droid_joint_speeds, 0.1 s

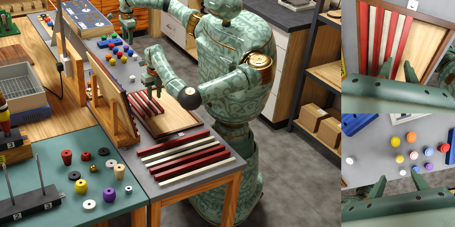R joints 119 96 -90 115 145 -133 70, 361 -485 135, 0 0 -100, 0 -100 0, 67. L joints 88 2 -78 97 125 -130 51, 414 -62 49, 0 0 -100, -100 -2 0, 33. Torso joints 247. Base. Camera 1143 1408 1101, -40 -72 -57, -88 47 3

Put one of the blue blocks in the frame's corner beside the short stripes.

[-0.08, 0.15, -0.07, -0.62, -0.35, 0.17, -0.92, 0.39, 0.29, 0.43, -0.07, 0.46, 0.29, 0.15, 0.46, 0.47, 0.000, 0.000, 0.000, 0.00]
